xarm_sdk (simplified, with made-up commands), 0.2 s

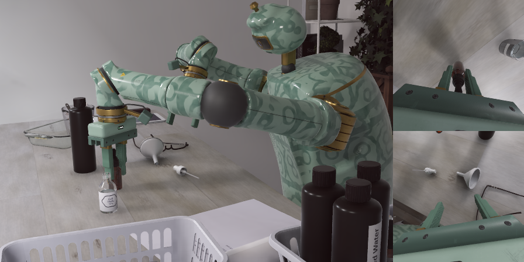R 450 -47 97, 32 37 -87, 76 -65 0, 74. L 627 206 44, 1 0 -100, 65 76 1, 29. Camera 559 1379 415, -10 -97 -24, -99 11 -3
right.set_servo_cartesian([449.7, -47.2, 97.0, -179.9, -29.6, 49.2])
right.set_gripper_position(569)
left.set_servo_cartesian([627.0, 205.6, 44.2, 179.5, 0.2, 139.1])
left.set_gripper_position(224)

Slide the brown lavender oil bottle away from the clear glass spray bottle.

right.set_servo_cartesian([449.7, -47.3, 97.1, -179.9, -29.6, 49.2])
left.set_servo_cartesian([634.7, 198.0, 46.4, 179.4, 0.4, 139.1])
left.set_gripper_position(144)
